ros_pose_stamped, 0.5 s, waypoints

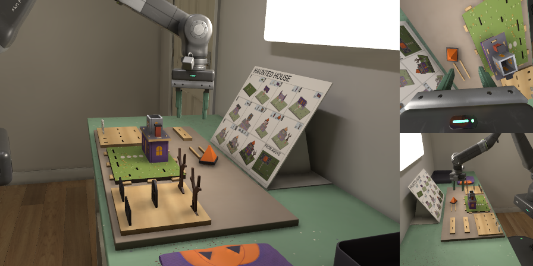R 621 -186 151, 0 0 -100, -85 52 0, 58. Base. Camera 165 -1072 366, 46 85 -26, 88 -47 4
pose: {position: {x: 0.6206, y: -0.1859, z: 0.1512}, orientation: {x: -0.489, y: 0.872, z: 0.002, w: 0.000}}
gripper: {position: 0.0580}
base: {forward: 0.0000, left: 0.0000, turn_left: 0.000}

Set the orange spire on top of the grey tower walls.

pose: {position: {x: 0.6571, y: -0.2279, z: 0.1092}, orientation: {x: -0.414, y: 0.910, z: 0.000, w: 0.001}}
base: {forward: 0.0000, left: -0.0002, turn_left: 0.000}
